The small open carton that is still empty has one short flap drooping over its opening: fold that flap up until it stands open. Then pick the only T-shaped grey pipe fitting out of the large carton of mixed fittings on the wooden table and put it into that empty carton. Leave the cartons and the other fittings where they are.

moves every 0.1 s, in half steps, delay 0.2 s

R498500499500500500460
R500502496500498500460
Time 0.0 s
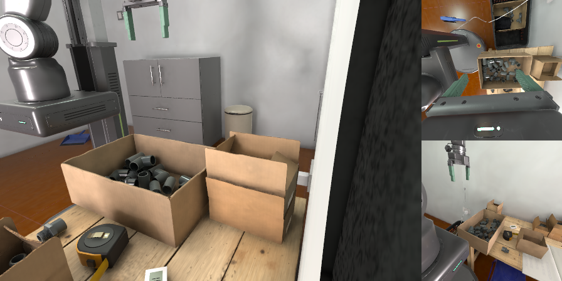C521 R456489428500600500590500457110e380379439

R506506490498494499460
R518514478497486498460
R529524463494478499460
R539532453490472497460
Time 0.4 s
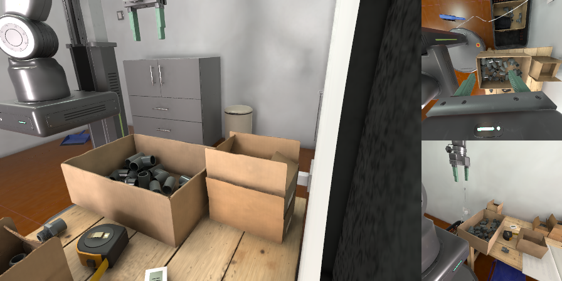C521 R458491426501600499592499462067e383379439

R545536448489468496460
R549538445489464496473
R550538443490464497500
R549536445490466497500
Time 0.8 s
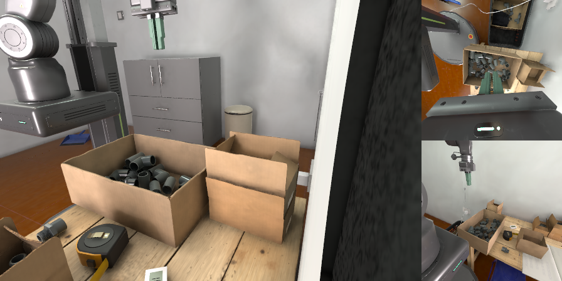C521 R468499415504600492599495485000e396382437

R547536444489466496500
R549538445489464496500
R549538445489464496500
R549538445489466496500
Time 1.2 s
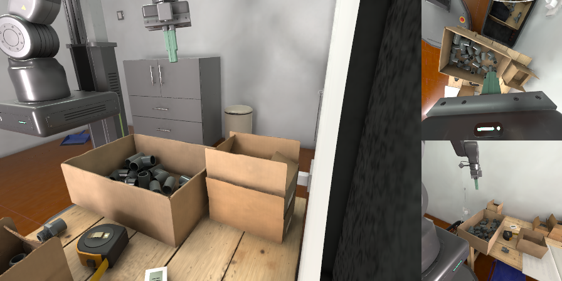C521 R479507403509599486599493511000e409388433

R548538447489466496500
R549536445489464496500
R549536445489464496500
R548536447491466495500
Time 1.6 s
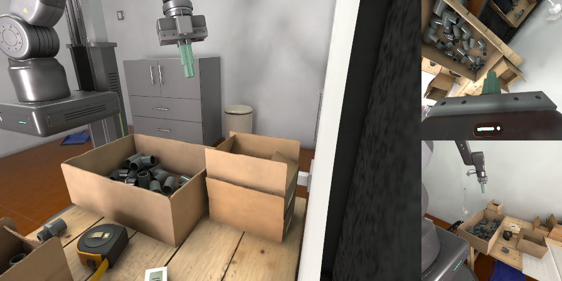C521 R490516391515597481592493538000e420394428

R549538448491466495500
R549538448489466496500
R550536446489466496500
R549536448489464496500
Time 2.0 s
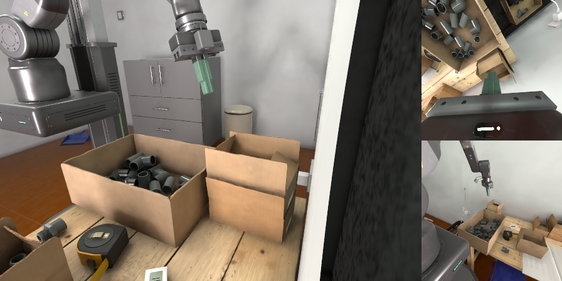C521 R501524380523595479579494561000e430403422

R548536447489464496500
R546534450490466497500
R544532454490470497500
R532524465493478496500
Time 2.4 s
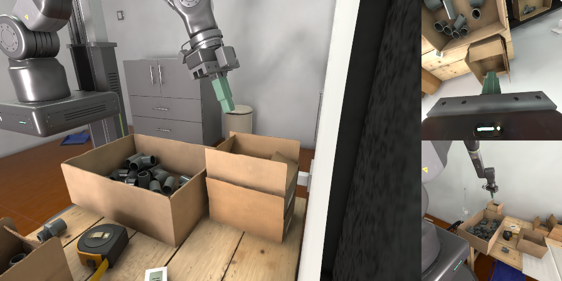C521 R512532369531593479561498580000e439412414

R517514480495486497500
R508504491
R505502496498496499500
hold
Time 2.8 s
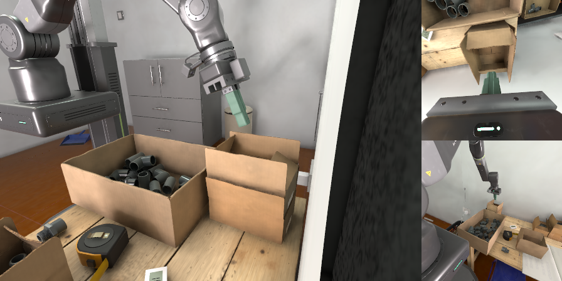C521 R517536363535591479551500586000e442417411

R498500499
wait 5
R496496500
hold
hold
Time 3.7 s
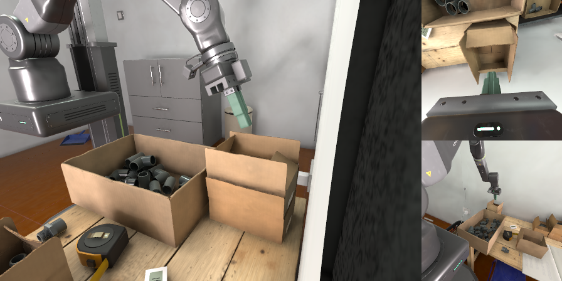C521 R518536363535591479550500587000e442417411

hold
R506514497
R515532495
R522552490502500501500
R526562487
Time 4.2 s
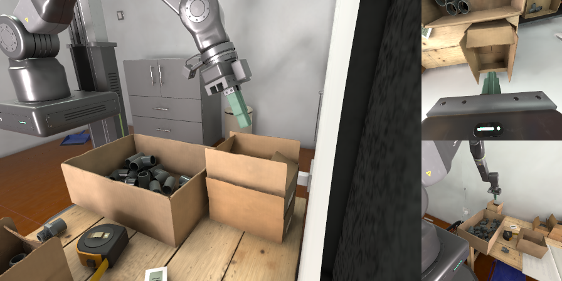C521 R519538363535591479550500587000e444420410

R525568485
R525566485
R522558487
R516546489
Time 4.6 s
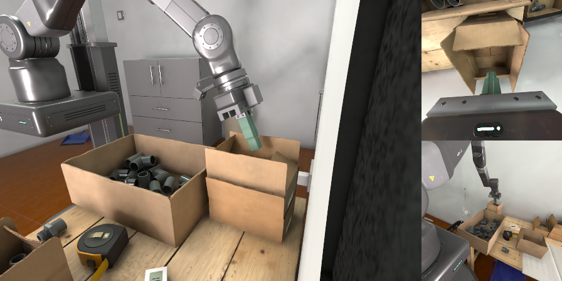C521 R524552360535592480550500587000e452433407

R513526489
R512508491
R511492493
R511482493
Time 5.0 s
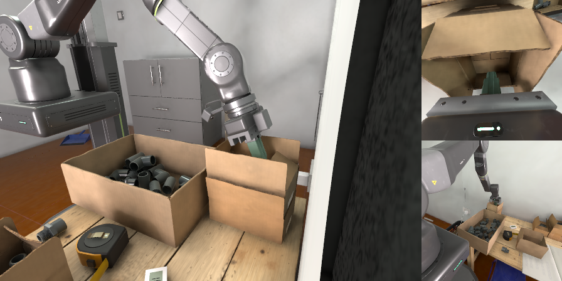C521 R528560358535592480550500587000e455440405

R516474489
R522472487
R525476485
R528482484
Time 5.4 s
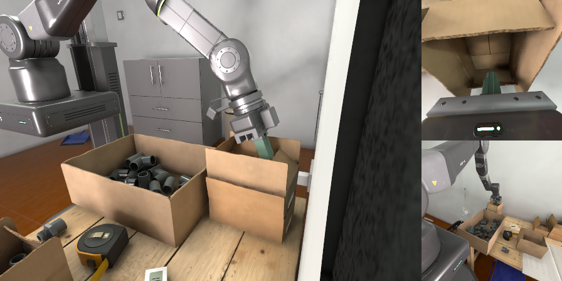C521 R532557356535592480550500587000e455440405

R528480484
R526476483
R526478483
R526486483
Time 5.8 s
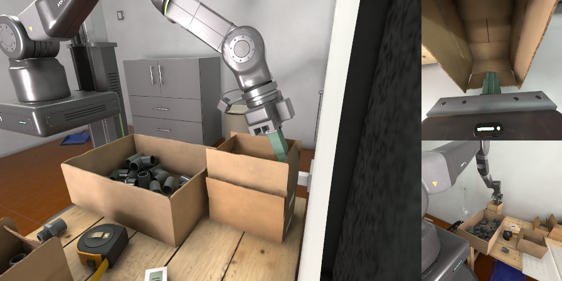C521 R538552352535592480550500587000e456443404

R520492489
R511496493
hold
hold
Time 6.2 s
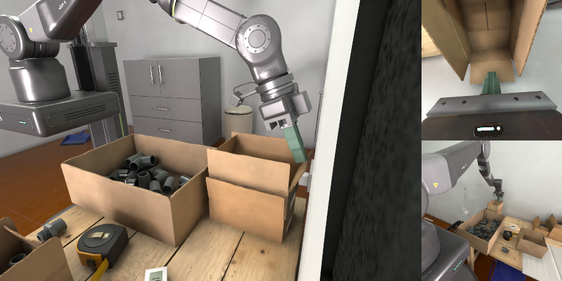C521 R543550349535592480550500587000e457446403

hold
R495486501500500500540
R487470506500500500540
R473448514500500500540
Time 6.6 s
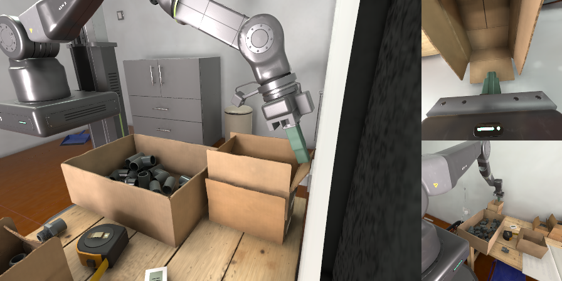C521 R543549349535592480550500587000e457446403

R456438520501500505528
R425456528502502517500
R398486535504504528500
R387504538506504534500
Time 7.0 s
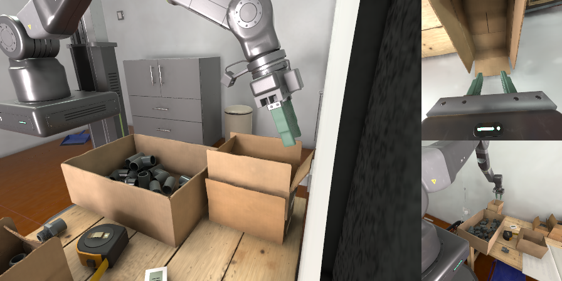C521 R534539353530593480550502586040e451432406

R383506538506504536500
R383506538505504538500
R383506538505504538500
R383506538505506535500
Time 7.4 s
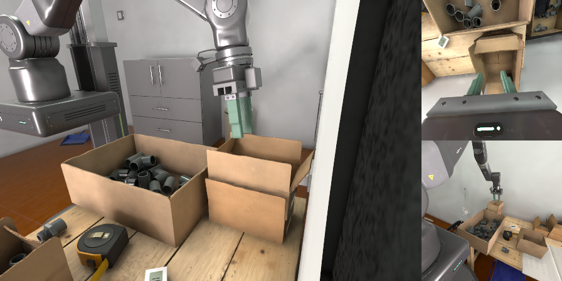C521 R510540362505599484551512585040e446423409

R384506539506506534500
R386508540505504531500
R387512538504502525500
R390518537503502518500
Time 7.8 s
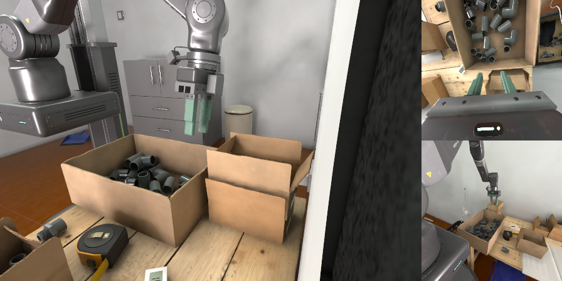C521 R485541370481597488550521584040e443418412

R393522537502500513500
R394526538502500508500
R395526536
R396528534
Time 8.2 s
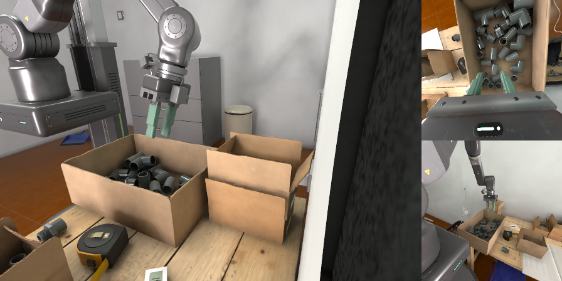C521 R462546378471595489548524584040e439413414

R399528533500498500500
R405528535
R414526531
R439518520502500501500
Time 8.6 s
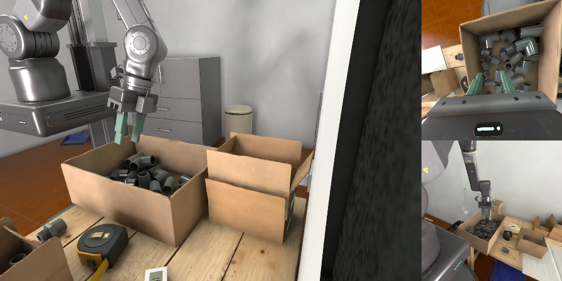C521 R441552386471595489547524585040e437410415

R465508512
R483504506
R489502503
hold
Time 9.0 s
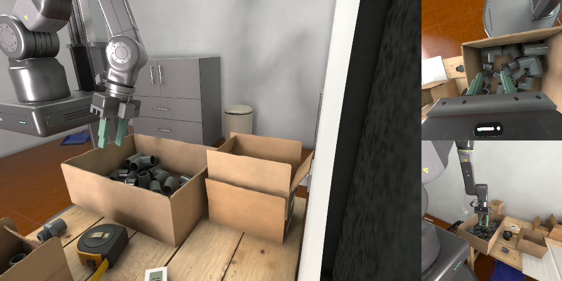C521 R432555389470595490547524585040e437411415

hold
hold
R496510500
R489524498
R483544497
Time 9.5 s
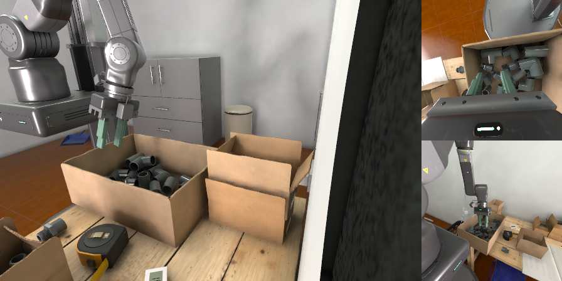C521 R431556389470595490547524585040e438412414

R478562494
R475572492498500499500
R474574494
R475568495
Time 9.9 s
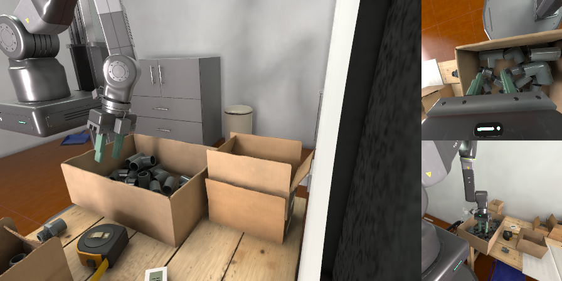C521 R427568388470595489547525585040e446423408

R478560494501500498500
R481546496
R488532497
R492524498
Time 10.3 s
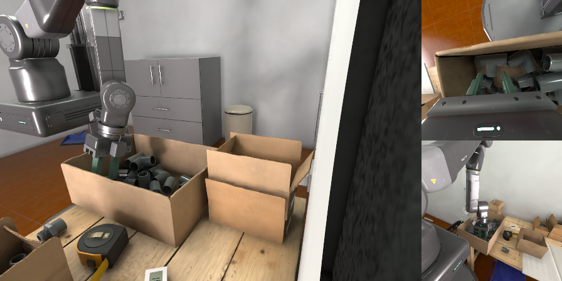C521 R423582387470595489547525585040e450436398

R493522496
R492520498
R494514499
R496508500
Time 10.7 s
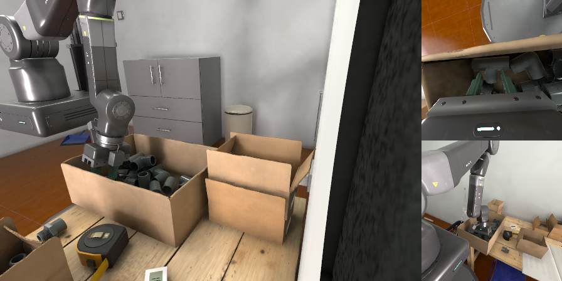C521 R421587386470595489547524585040e450442391

hold
hold
R498500499500500500460
hold
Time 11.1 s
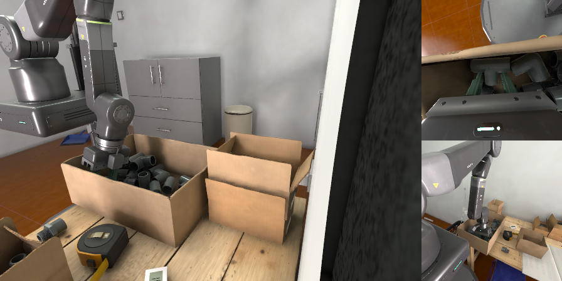C521 R421588386470595489547524585040e450443390

hold
hold
hold
hold
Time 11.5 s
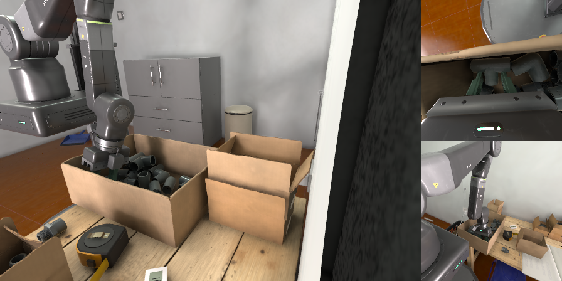C521 R421588386470595489547524585029e450443390

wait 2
R500486500
R502470501
R504452500
R510440499
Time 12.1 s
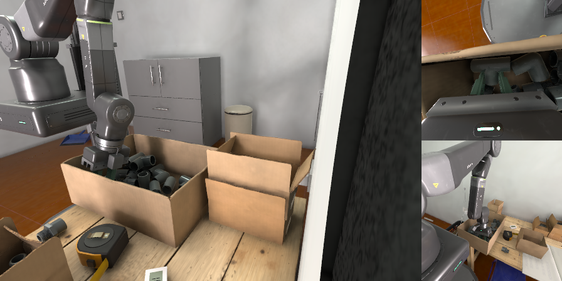C521 R421586386470595489547524585029e449440392

R520428498
R529420498
R539414500500498500500
R549412496501494498500
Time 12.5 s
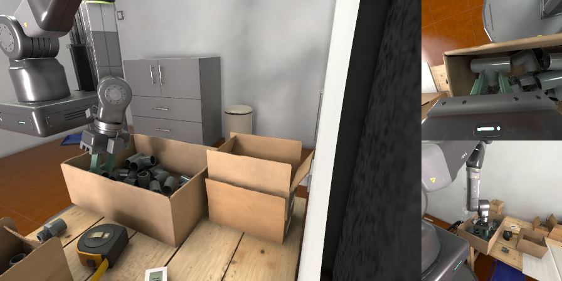C521 R425572386471595489547524585029e445424405

R560422489504484498500
R573440483506472497500
R578460478508466495500
R577472476509464493500
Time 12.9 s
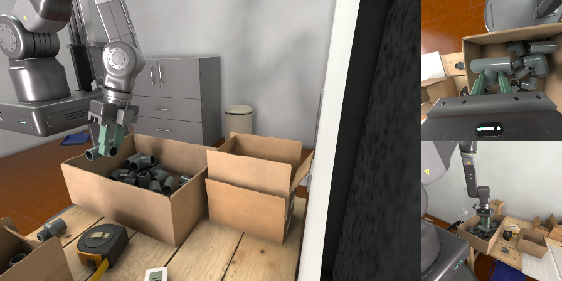C521 R437555384473596489540522589029e436410413

R573476475509462493500
R573478475507462492500
R572478477506462494500
R572478477504462493500
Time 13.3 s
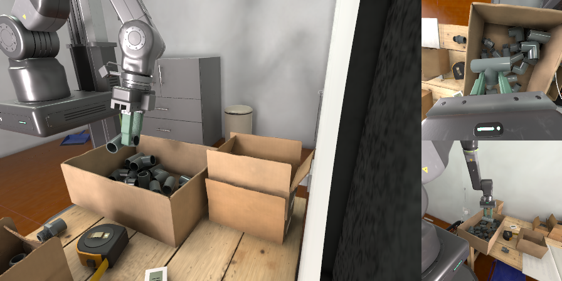C521 R453549379480597488515515598029e435409413

R572478477504462493500
R572476477504464493500
R572476477502462492500
R572478477502462492500
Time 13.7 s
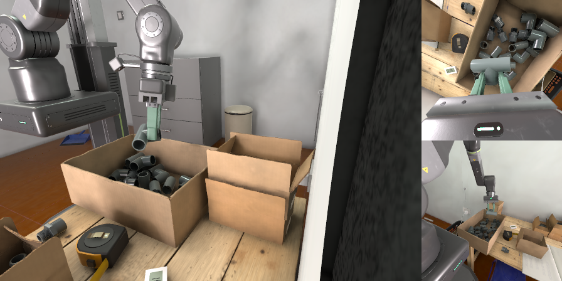C521 R469544374488599488487511599029e436410412

R570478479502462492500
R572478477501462491500
R572482477500464493500
R573484478500464493500
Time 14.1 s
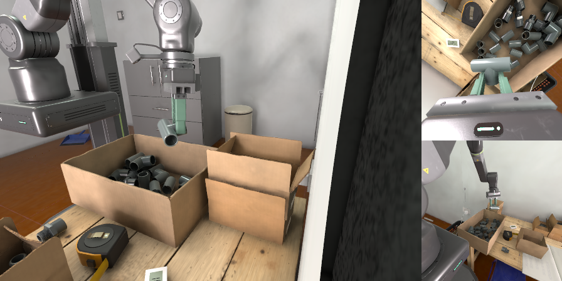C521 R485539370497599487461511591029e437412411

R575488479500462493500
R576492477498462492500
R579498477496462491500
R580502478497464489500
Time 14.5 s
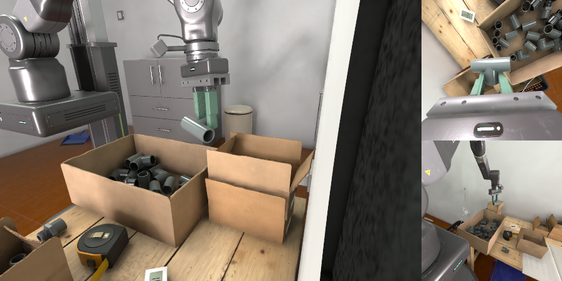C521 R502536365506599487437513577029e442417409

R579504479496466491500
R574506481496468491500
R555504486497474494500
R531502490498484496500
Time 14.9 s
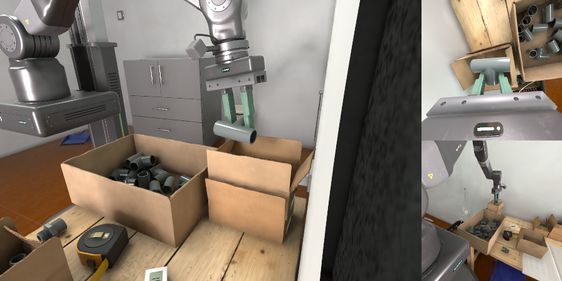C521 R519537360515598488420520557029e448426407

R514500496499492497500
R506498497
R501498498
R500498500
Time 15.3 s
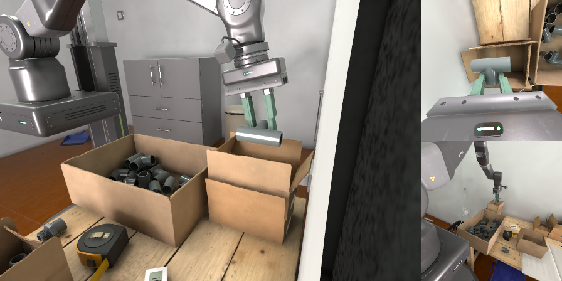C521 R526538358519597488415522548029e449429406

hold
hold
R498512499
R499528497
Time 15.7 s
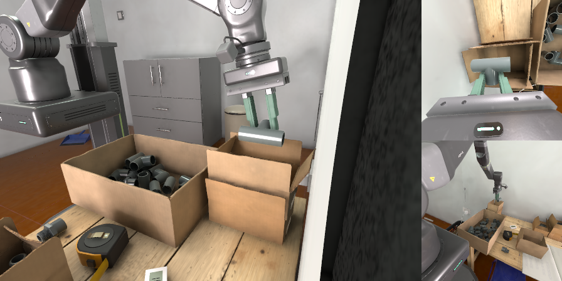C521 R526538358519597488415522548029e450429406

R500550496
R502568497499498497500
R502582497
R502582497
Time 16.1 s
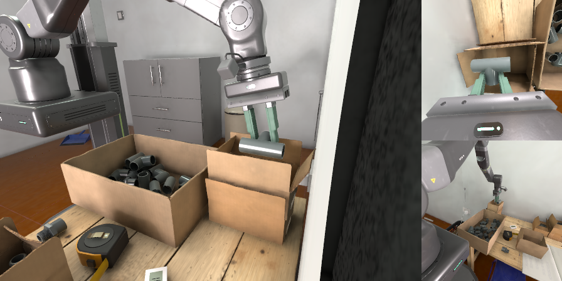C521 R527548358520597489415523548029e453436405

R504572498
R504558498
R501542498
R498530499
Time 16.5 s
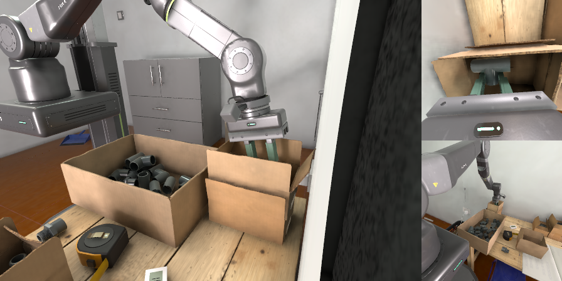C521 R528564357520597488415523547029e458447403

R498522499
R501518498
R500510500
hold
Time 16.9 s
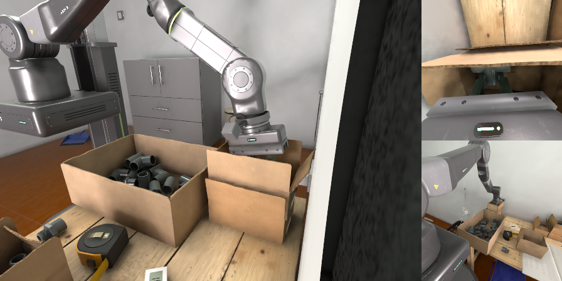C521 R528570357520597488415523547029e459451402

hold
hold
R497500501502500501515
hold
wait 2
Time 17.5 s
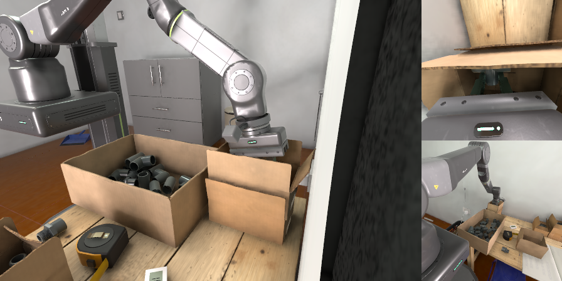C521 R528571357520597488415523547032e459452402

hold
hold
R498492499
R498482499
R496462500499502502500
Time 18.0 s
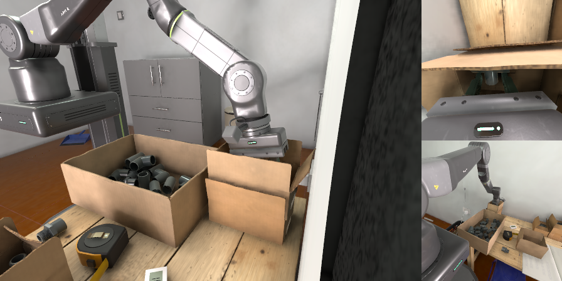C521 R528570357520597489415523547044e459452402

R494440503
R492418505
R492406505
R491402504
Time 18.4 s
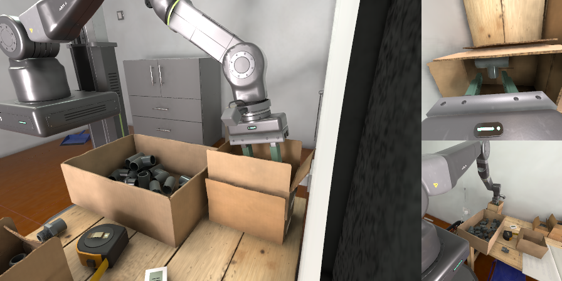C521 R527559357519597488415523548044e456443404

R490402506
R478412510
R464428518
R460448521
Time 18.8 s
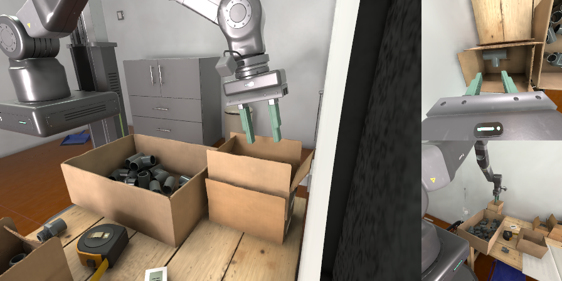C521 R525538359519597488415523548044e449428406

R470468515
R482484508
hold
hold
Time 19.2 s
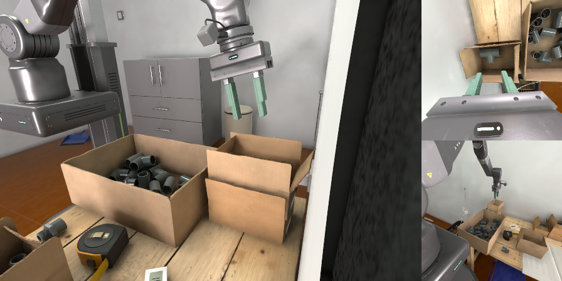C521 R519531362519597488415523548044e444420409

hold
hold
hold
hold
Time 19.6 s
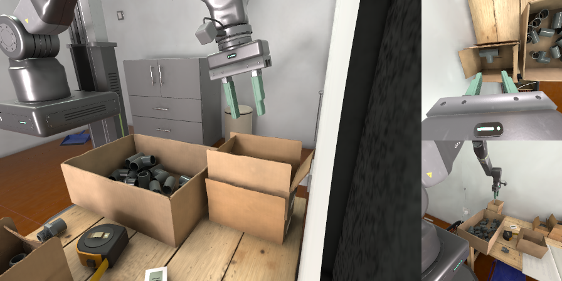C521 R519531362519597488415522548044e443419409

R497498501
hold
hold
hold
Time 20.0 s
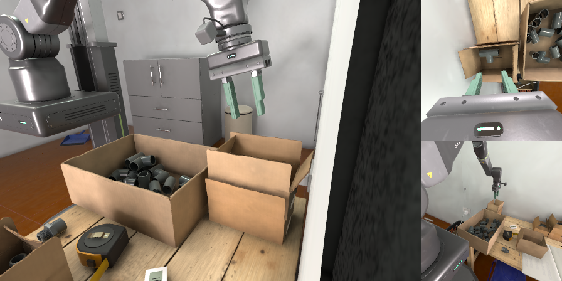C521 R518531362519597488415522548044e443419409

done
